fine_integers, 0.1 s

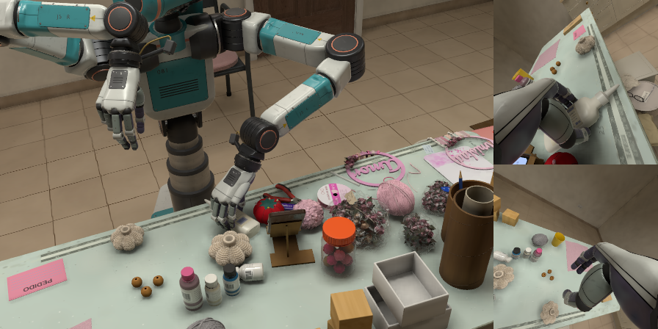R 520 -170 322, 0 1 -100, 86 -50 -1, 42, tips 15 19 122, 24 76 123, 6 76 123, -9 31 79, -18 32 70. L 496 6 21, 0 0 -100, -39 92 0, 46, tips 15 -15 122, 21 -76 123, 4 -76 123, -13 -76 119, -27 -72 107. Camera 1444 -208 876, -78 22 -59, 33 94 -8
52025,-17023,32211,-27184,-15599,-30,4213,1478,1900,12186,2365,7617,12254,625,7611,12294,-870,3121,7853,-1814,3231,6997,49592,647,2099,-6234,30778,-29,4621,1549,-1472,12244,2132,-7594,12297,395,-7591,12309,-1277,-7586,11939,-2709,-7187,10729

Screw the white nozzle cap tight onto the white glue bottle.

52154,-16992,32153,-27187,-15595,-25,4224,1426,1902,12195,2368,7602,12254,674,7660,12275,-874,3110,7817,-1790,3233,6978,49690,663,1930,-6229,30790,-22,3136,1449,-3072,11945,2032,-6694,12197,395,-7091,12209,-1277,-7386,11939,-2672,-7069,10733
